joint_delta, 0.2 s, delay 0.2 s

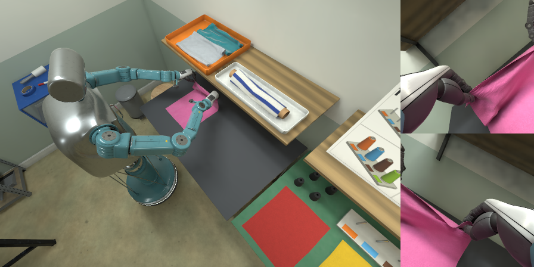R joints 67 30 -78 71 12 -27 78, 699 -133 98, 40 30 -87, 90 4 43, 0, tips 14 51 120, 22 53 124, 4 58 126. L joints 64 21 -70 72 6 -44 69, 696 94 105, 42 -12 -90, -90 6 -42, 0, tips 14 -42 125, 22 -50 126, 4 -46 123. Torso joints 303. Base. Camera 230 -808 1073, 21 47 -86, 79 -60 -13

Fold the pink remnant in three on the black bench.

R463538508588440459547500t505519489i497482491m501488494 L456538505599458451528500t505464482i496524488m501508496
